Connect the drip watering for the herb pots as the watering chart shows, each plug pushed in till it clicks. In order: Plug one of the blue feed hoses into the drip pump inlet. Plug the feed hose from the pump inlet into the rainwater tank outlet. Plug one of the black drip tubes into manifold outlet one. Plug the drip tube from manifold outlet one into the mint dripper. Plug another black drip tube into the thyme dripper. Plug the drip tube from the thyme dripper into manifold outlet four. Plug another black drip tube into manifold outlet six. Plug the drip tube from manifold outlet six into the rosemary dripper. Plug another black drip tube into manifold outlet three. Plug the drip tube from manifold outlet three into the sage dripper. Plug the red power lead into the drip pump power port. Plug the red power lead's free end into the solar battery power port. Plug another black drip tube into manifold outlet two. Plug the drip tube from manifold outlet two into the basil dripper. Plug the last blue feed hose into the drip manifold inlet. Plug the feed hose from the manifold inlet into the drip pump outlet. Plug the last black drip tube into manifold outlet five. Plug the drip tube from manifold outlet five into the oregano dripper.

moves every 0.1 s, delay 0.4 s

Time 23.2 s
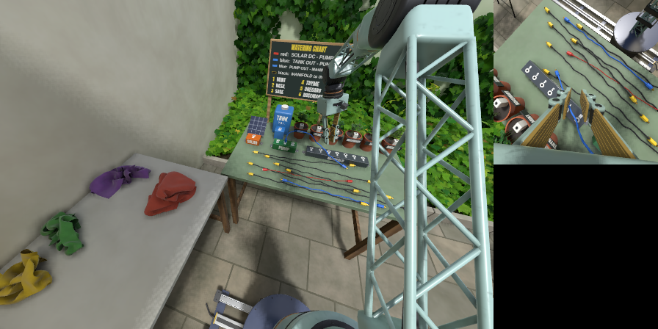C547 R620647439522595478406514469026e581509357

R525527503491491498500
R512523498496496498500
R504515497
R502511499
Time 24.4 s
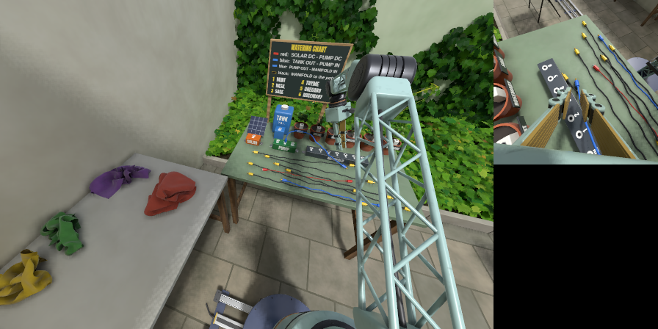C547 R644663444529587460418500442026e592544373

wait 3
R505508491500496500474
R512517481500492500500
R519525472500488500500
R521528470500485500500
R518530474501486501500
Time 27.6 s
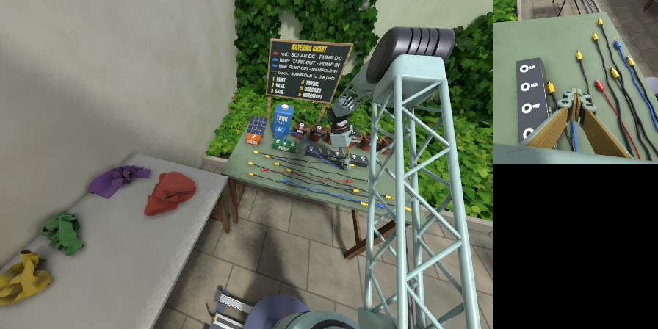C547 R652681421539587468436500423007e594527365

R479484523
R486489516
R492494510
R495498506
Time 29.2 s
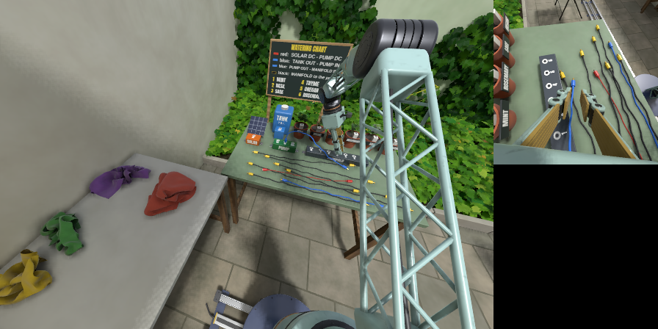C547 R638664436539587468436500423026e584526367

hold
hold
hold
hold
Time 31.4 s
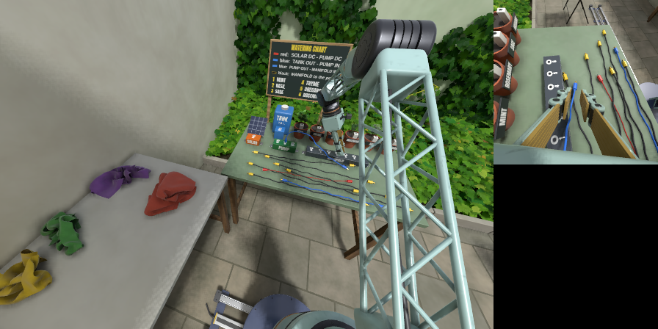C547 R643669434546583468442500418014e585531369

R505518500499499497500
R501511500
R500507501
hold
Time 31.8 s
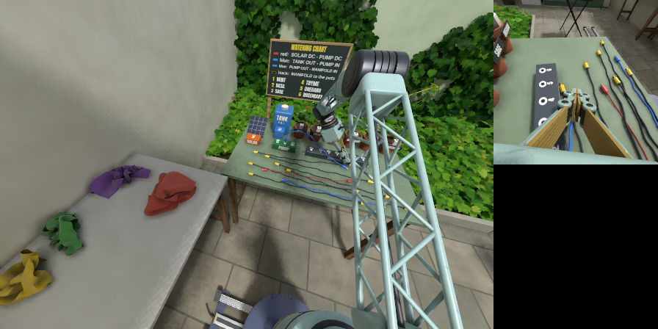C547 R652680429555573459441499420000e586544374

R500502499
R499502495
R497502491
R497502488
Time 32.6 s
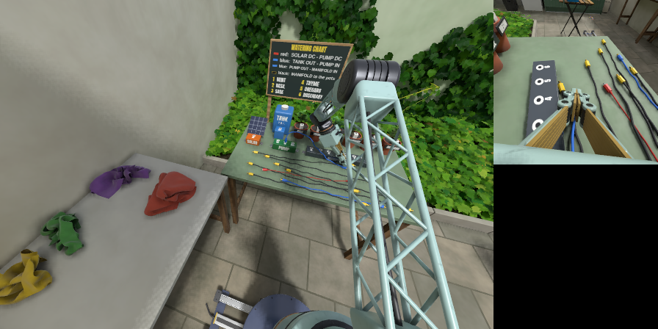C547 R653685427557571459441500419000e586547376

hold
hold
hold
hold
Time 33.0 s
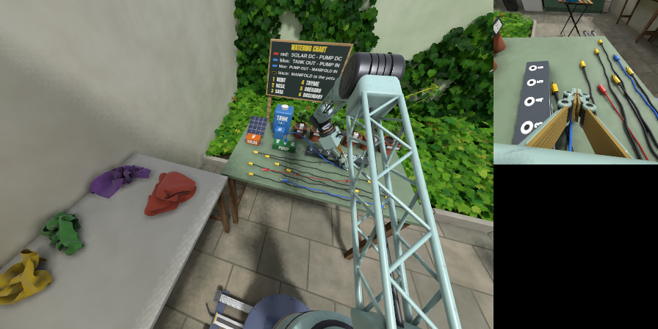C547 R651685423558571459442501419000e585543374

R501491499500500501514
R500479501501500502520
R491469509503501504500
R481469518504501506526
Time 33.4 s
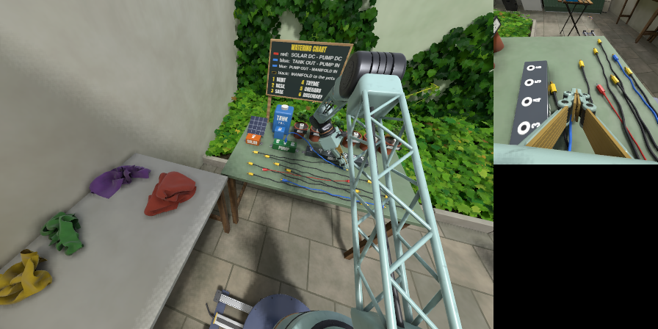C547 R651685422557571459442501419000e585542374

R474474526503500506500
R472482528503500505500
R476490524
R483493515
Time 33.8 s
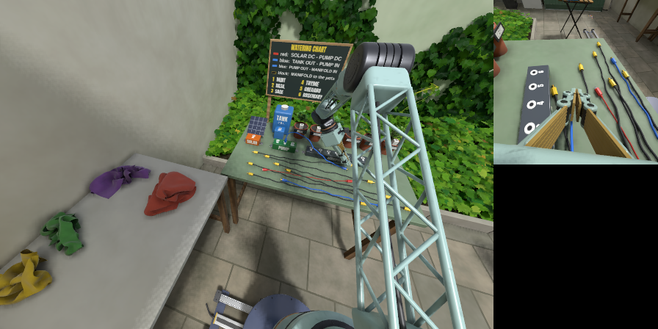C547 R649678423555574461441501419007e584536371

R490497510
R494499505
R497499503
R498500502
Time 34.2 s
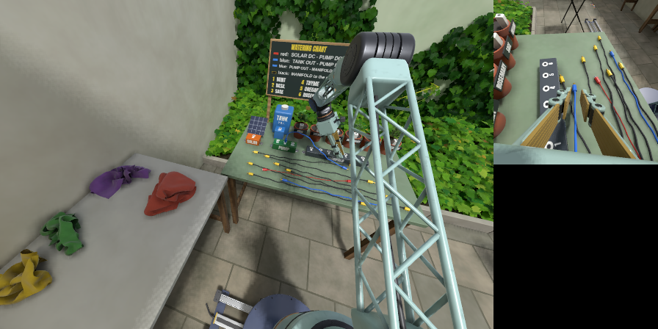C547 R639669434550579464442500419026e579532371

hold
hold
hold
hold
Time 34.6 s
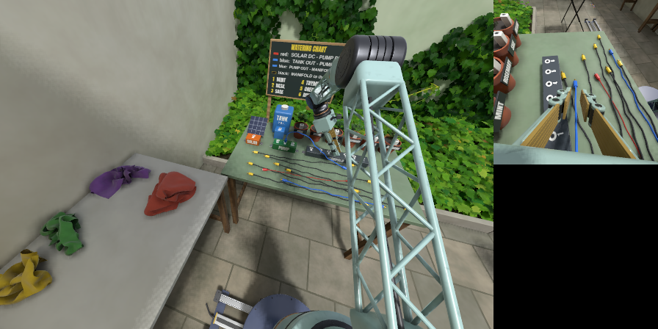C547 R635667437550579464441500419026e577534372

hold
hold
hold
hold
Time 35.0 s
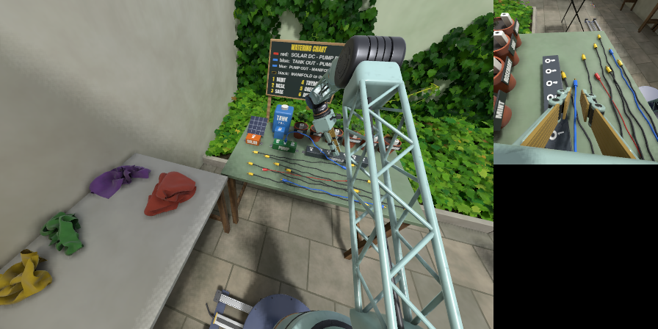C547 R635668437550579464441500419026e577534372

R507508495499499499495
R515516489498498498500
R523525484497496496500
R526527482497495494500
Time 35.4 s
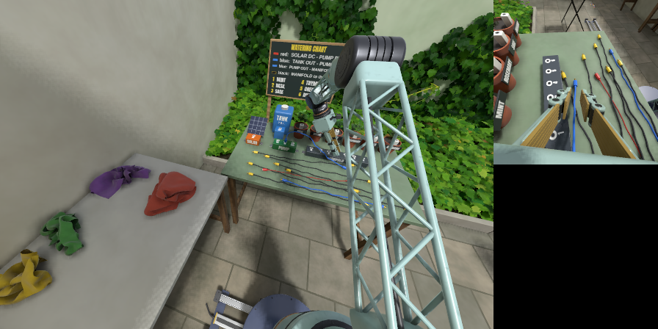C547 R635668437550579464441500419026e577534372

R524528484497494494500
R519526487498495495500
R512522492499497497500
R506517496
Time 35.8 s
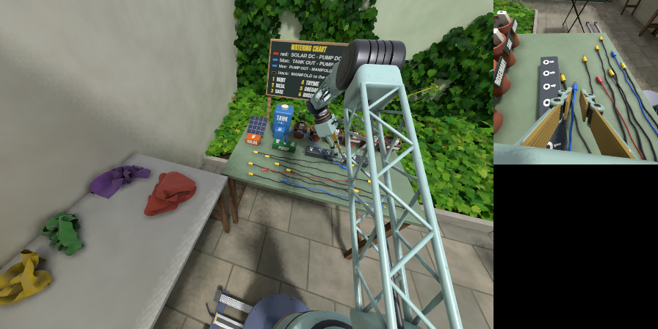C547 R642675432554575463445499417021e580538373

R503510498
R501506499
hold
R500501500
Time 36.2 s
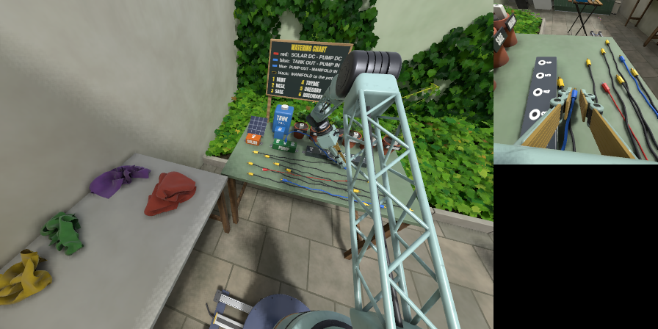C547 R650686427560571464449500414021e582544375

hold
R500500500500500500479
hold
hold
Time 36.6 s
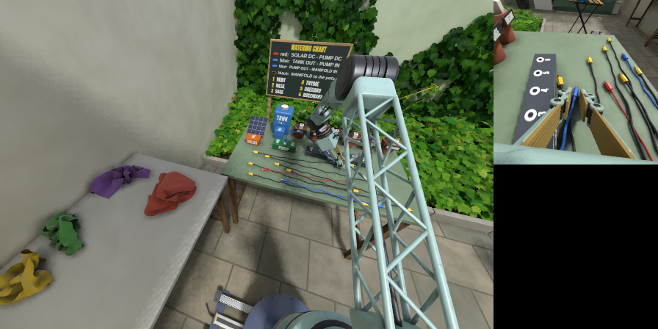C547 R650688427561571464449500414021e583545375

hold
hold
hold
hold
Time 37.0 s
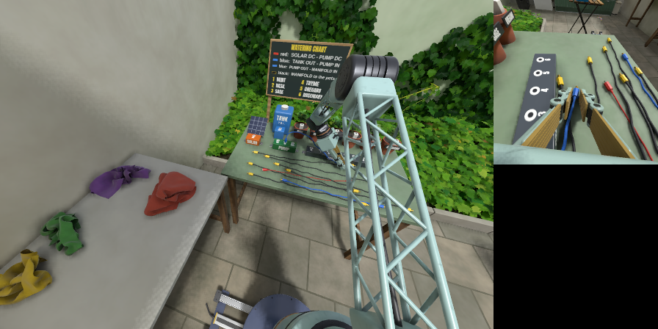C547 R650688427561571464449500414017e583545375

hold
R499487501501501500500
R497473503503503500500
R488460504507506502500
R478456505509509503500
R466459502510511503500
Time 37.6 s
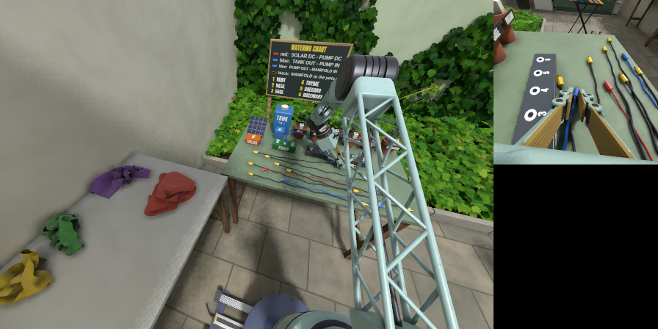C547 R650688427561571464449500414015e583545375

R458465502511511503500
R454471502511512503500
R452474504512513504500
R452479506512513504500
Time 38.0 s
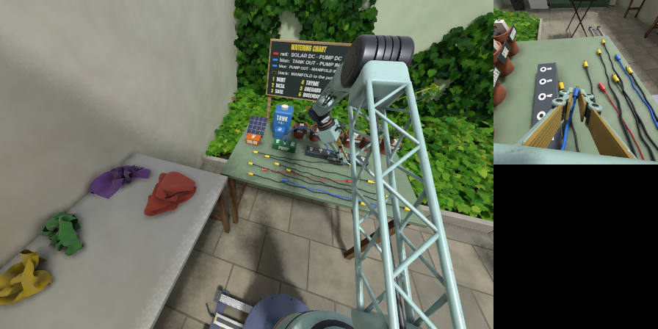C547 R643671429556576468441509419015e578526368

R451480509512513504500
R451482513513513504500
R451484516514513505500
R452488518514513505500
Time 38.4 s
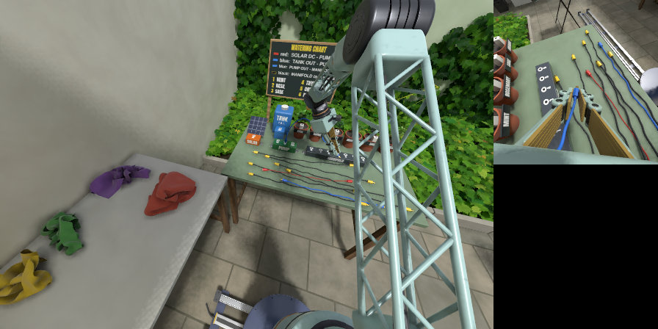C547 R626660429550582473430520431015e571515362

R453489520514513505500
R455491521515513505500
R455491521515512505500
R454490521515512504500
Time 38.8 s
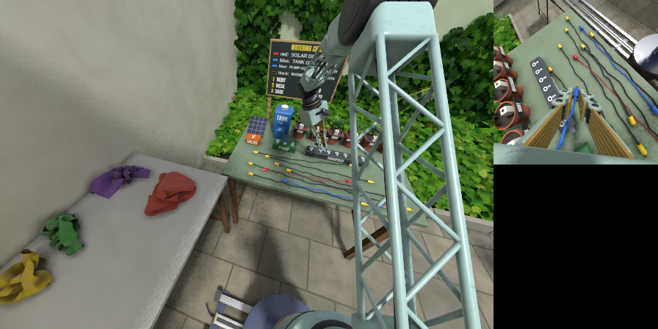C547 R602651435542589483417530453015e560503356

R454491521515513504500
R455491520515513504500
R454491521515512504500
R454491522515512504500
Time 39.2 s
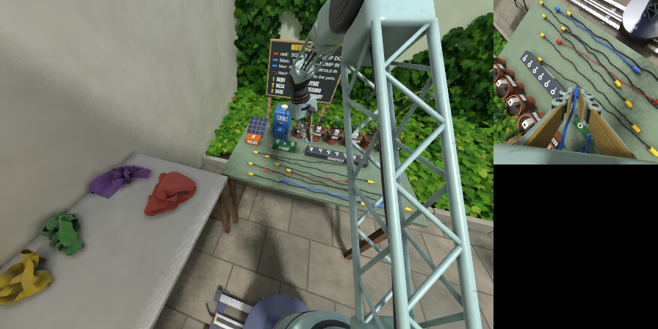C547 R585647443536593494409533474015e554500353

R456493525515512504500
R464495532515512504500
R473496541516512503500
R488500548515511503500
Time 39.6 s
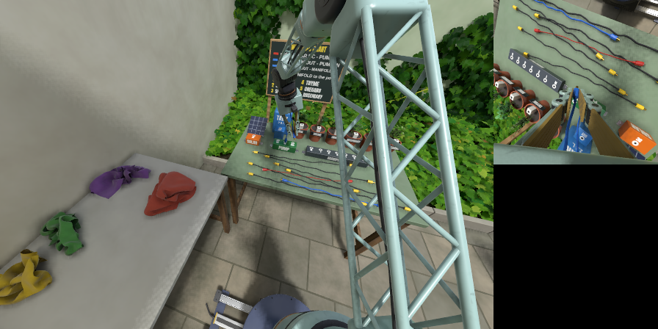C547 R565643452532594507405532499015e545496350

R501502550515511503500
R512504551516511503500
R517506550516510502500
R518511548515509502500
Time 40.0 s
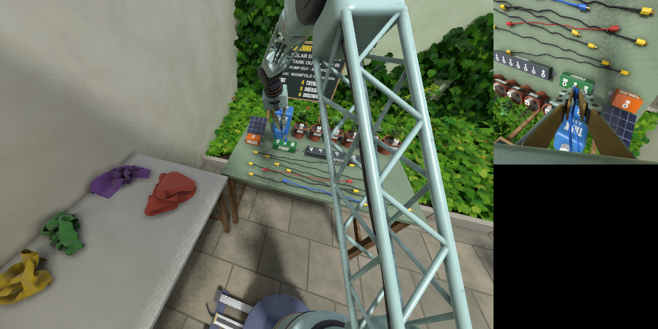C547 R549640466531593521406526524015e536497350

R517519547515509501500
R515531540514509501500
R512539530513508500500
R509535518
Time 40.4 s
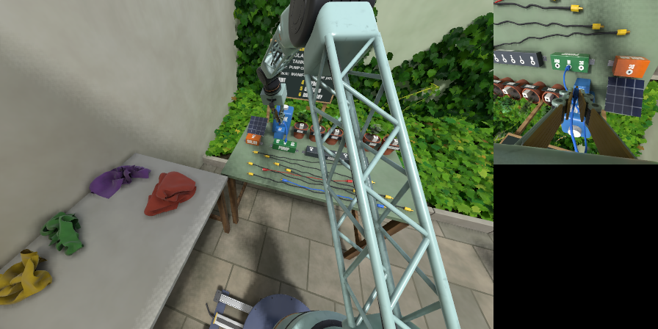C547 R553642489532589533412514546015e538511360

R505526509505500499500
R503515504
R501509502
R501505501
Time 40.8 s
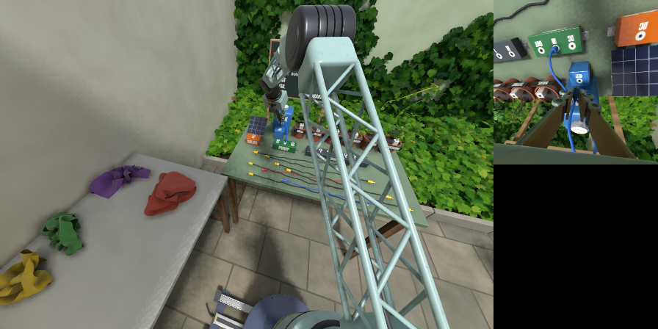C547 R558655504535584542419504559015e539524368

R501503501
hold
hold
hold
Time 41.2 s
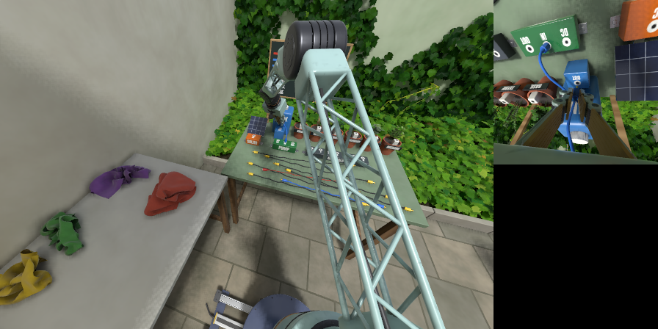C547 R559661506535582545419503558015e539527370

R500504501502500499500
R500507501503500498500
R500510501
R500509500
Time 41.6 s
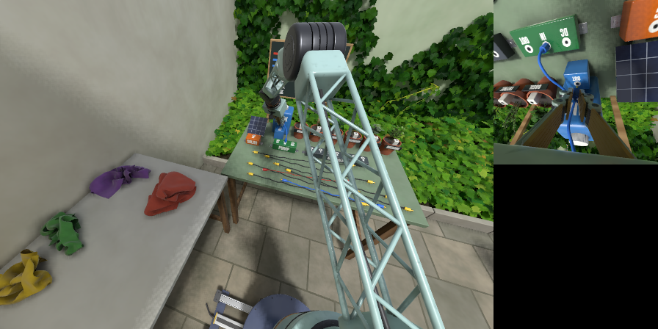C547 R559662506535582545419503558015e539527370

R500509500
R500509500
R500511500
R500510500
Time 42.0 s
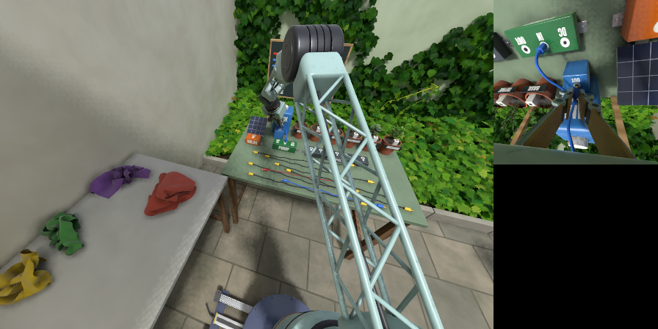C547 R559665506537580547419503558015e538529371

R500510500
R500510500
hold
hold
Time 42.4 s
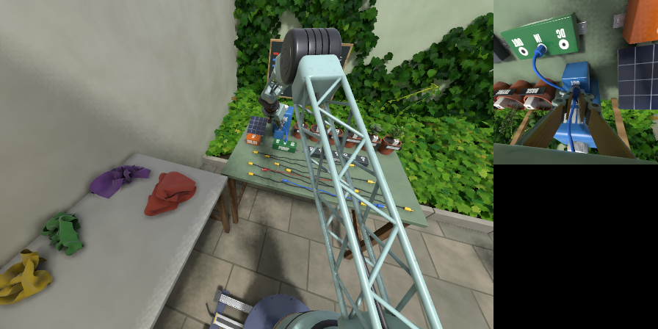C547 R559667507537580548419503558015e538530372

R500504500
R501501500499500501514
R501501500500500500511
R500501500500500500500
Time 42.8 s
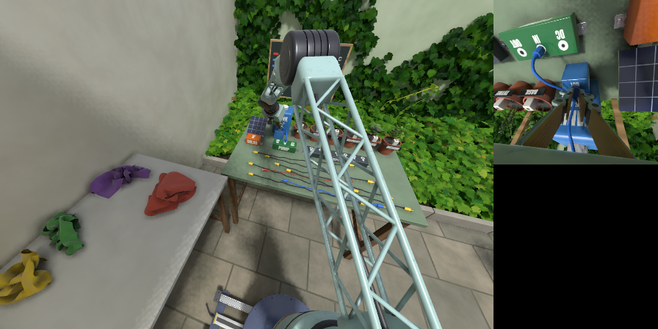C547 R559668506537580548419503558015e537531372

hold
hold
R500500500500500500497
hold
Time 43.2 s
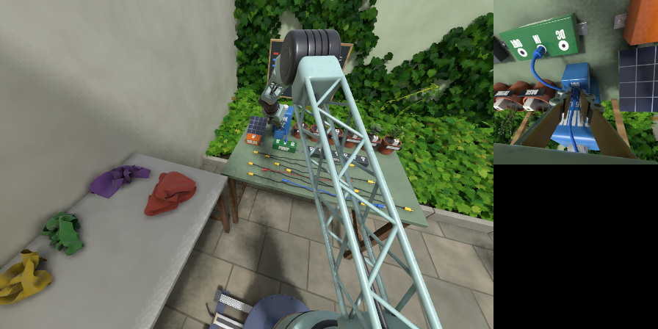C547 R559668506537580547419503558029e538531372

hold
hold
hold
R496489495
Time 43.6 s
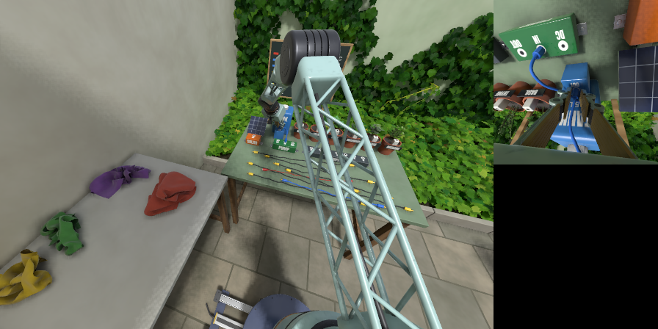C547 R559668506537580547419503558024e538531372

R491477488
R487466477496496499500
R485467468491493498503
R484472460488491498500
R483477454486490498500
R485484451485490497500
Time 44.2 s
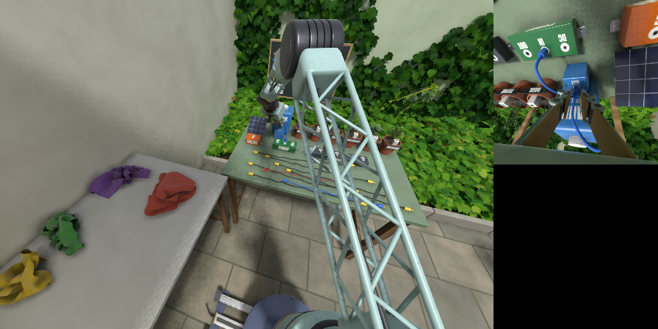C547 R556660501537580547417505556024e536522367

R486487450485490497500
R489490450484489497500
R495491449484489497500
R505494451483489497500
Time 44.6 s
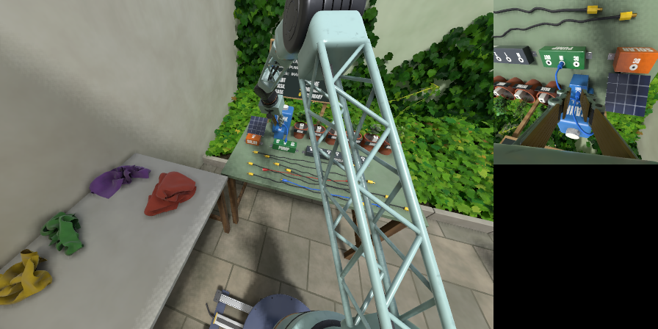C547 R549649482534585540410516541027e534506356

R516497454483489497500
R527500460483489497500
R535502465483489497500
R540505471483489497500
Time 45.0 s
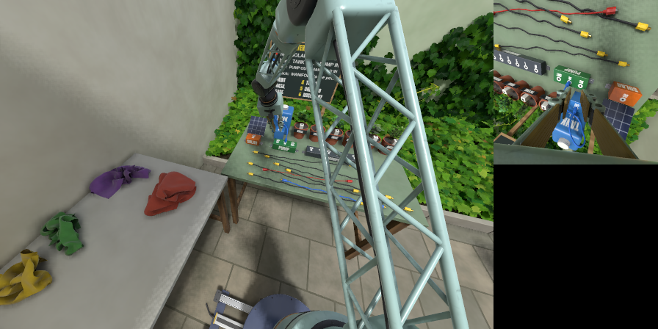C547 R546646463533590530406526523027e533496349

R542506476484489497500
R542506477484488496500
R542505478485488496500
R543506478485489496500
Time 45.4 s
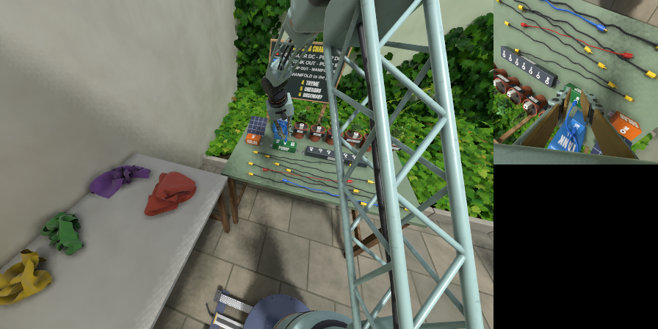C547 R561646446533593515406534497027e541490344

R543506478485489496500
R543507480485488495500
R543506480485488495500
R544507481486488495500
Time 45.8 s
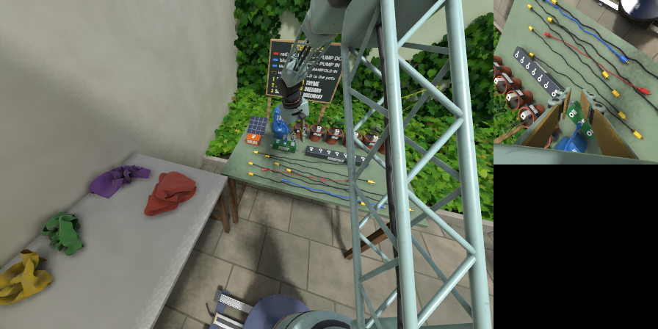C547 R579648436536593502411535472027e550491346

R546507482486488495500
R546507484485488495500
R547507485485488495500
R548508485486488495500
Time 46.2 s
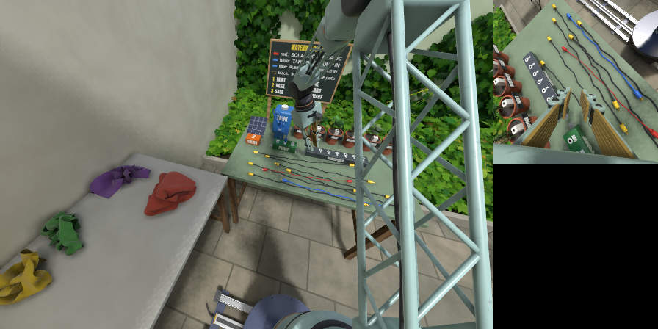C547 R597651427542590490420532450027e558494348

R549507485487488495500
R549509485487488495500
R550509485486488495500
R550509485487488495500
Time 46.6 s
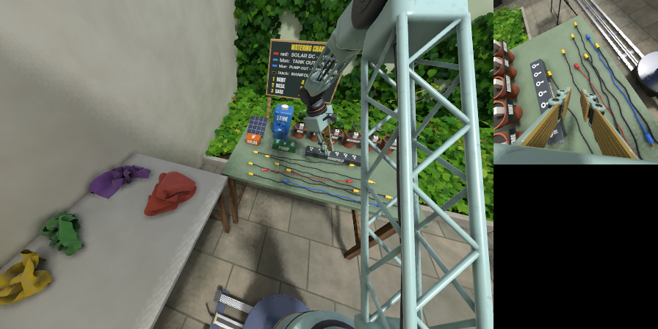C547 R617653421549585481432523430027e567500352

R549512486488488495500
R546518486489489495500
R541524487490490495500
R527525491493493496500
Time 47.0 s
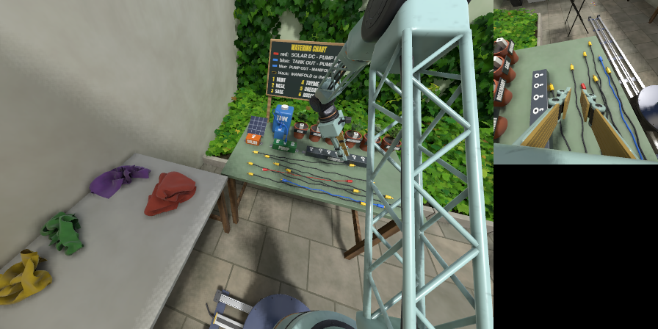C547 R636656415555579475445512418027e574504355

R513521495
R504515498499499498500
R502509499
R501505500
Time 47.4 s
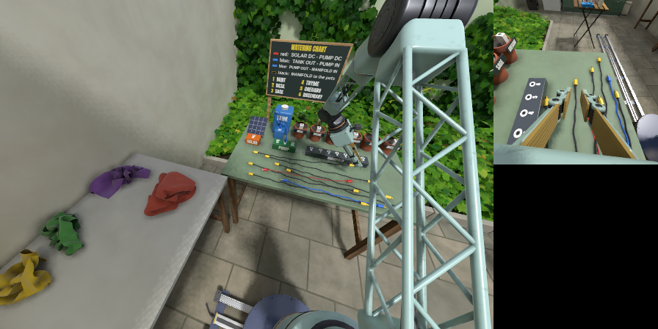C547 R655666409563572471458500409027e584514360

R501503500
hold
hold
hold
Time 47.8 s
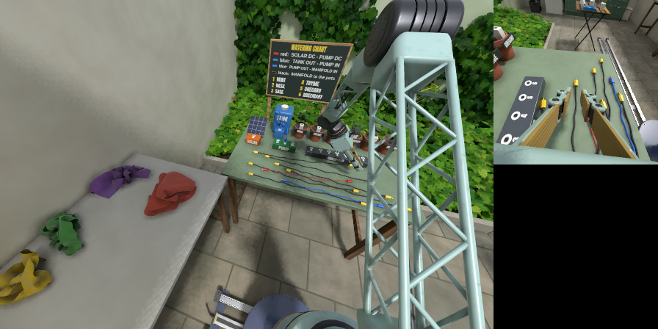C547 R657670409565571471459500409027e585518362

R509506496499499498500
R519512491498498495500
R528520486496497491500
R532523483495496488500
R530525486496496488500
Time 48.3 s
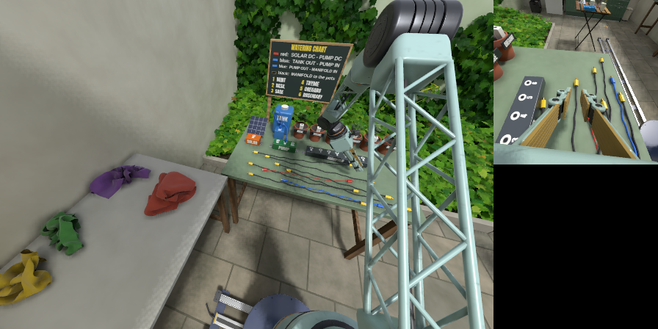C547 R657671409565570471459500409027e586519362

R524524489497496490500
R515520493498497493500
R508517496
R503511498
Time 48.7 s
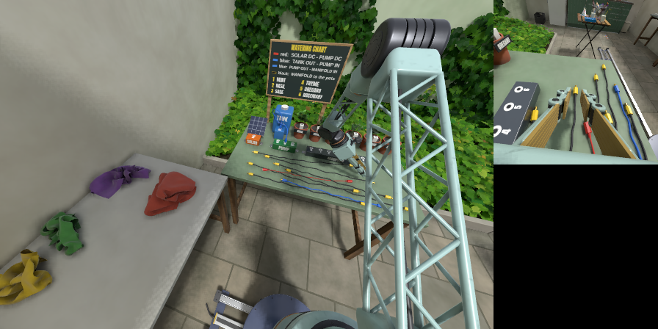C547 R669680402574560470463499407027e591531367

R502507499
hold
hold
hold
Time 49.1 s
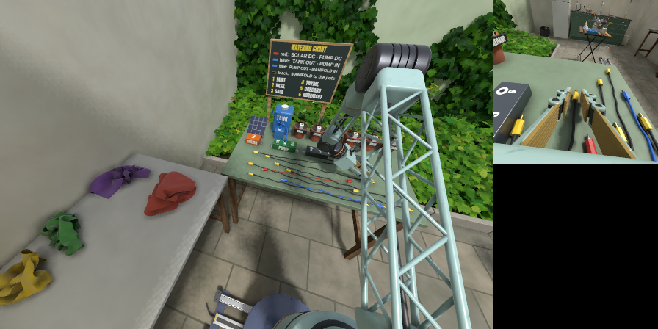C547 R675688400579553471466500406027e593539371

R500500500500500500473
hold
hold
hold
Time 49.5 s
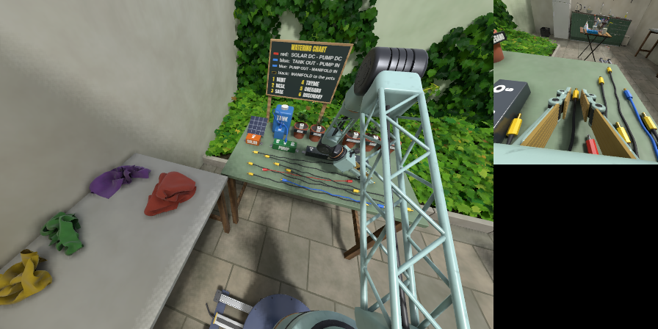C547 R676689400580553471466500406027e593539371

hold
hold
hold
hold
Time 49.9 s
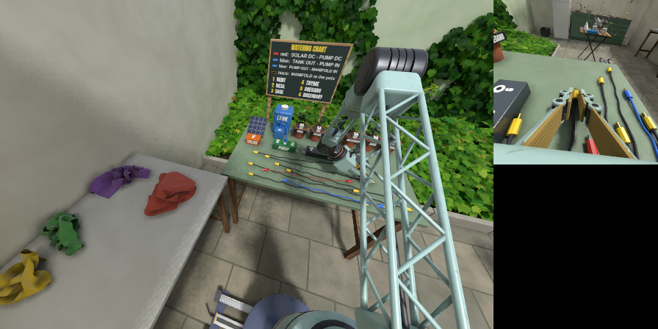C547 R676689400580553471466500406015e593539371

R499488502502501502500
R496476505504502504500
R488469510507505509500
R482471517510507513500
R478474520512507514500
R477478521513507515500
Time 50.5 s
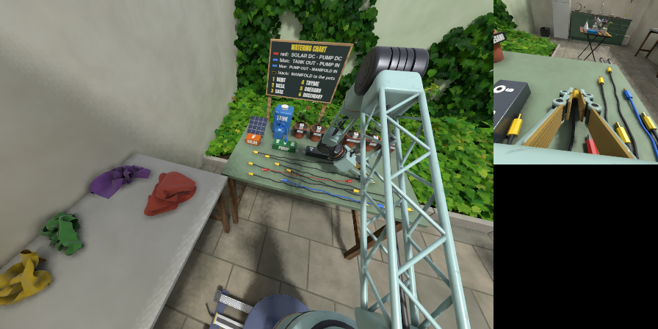C547 R675686400579554472465502406014e593534368

R478482520513507515500
R479484519512507515500
R480486519513507515500
R480487519513507515500
